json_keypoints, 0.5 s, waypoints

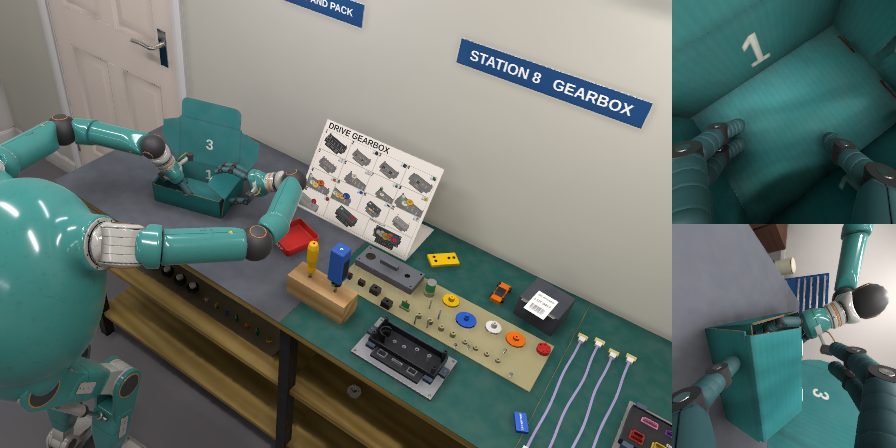R 564 -204 112, -17 93 -34, -6 34 94, 98, tips 0 -58 146, 12 57 147, -12 57 147. L 568 -49 22, 40 -17 -90, -48 -87 -5, 84, tips 0 51 145, 12 -50 147, -12 -50 146. Base. Camera -694 -1099 1273, 71 29 -64, 44 -89 9
{"right": {"points": [584.1, -314.8, 153.1, 567.5, -223.5, 57.0, 560.8, -184.0, 167.4], "thumb": [0.0, -57.6, 145.6], "index": [11.5, 56.8, 147.1], "middle": [-11.5, 57.2, 146.8]}, "left": {"points": [519.9, -28.8, 129.9, 542.6, -94.6, 19.0, 593.0, -3.3, 24.4], "thumb": [0.0, 51.4, 145.3], "index": [11.5, -50.0, 146.6], "middle": [-11.5, -50.3, 146.4]}, "base": [0.0, 0.0, 0.000]}

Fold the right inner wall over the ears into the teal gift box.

{"right": {"points": [582.4, -312.0, 146.8, 564.6, -218.3, 60.3, 559.7, -185.2, 147.5], "thumb": [0.0, -45.4, 145.7], "index": [11.5, 44.6, 147.1], "middle": [-11.5, 45.2, 146.8]}, "left": {"points": [518.5, -28.0, 112.8, 542.2, -86.7, 1.5, 586.1, -8.8, 5.8], "thumb": [0.0, 48.4, 146.3], "index": [11.5, -50.1, 146.8], "middle": [-11.5, -39.2, 147.4]}}
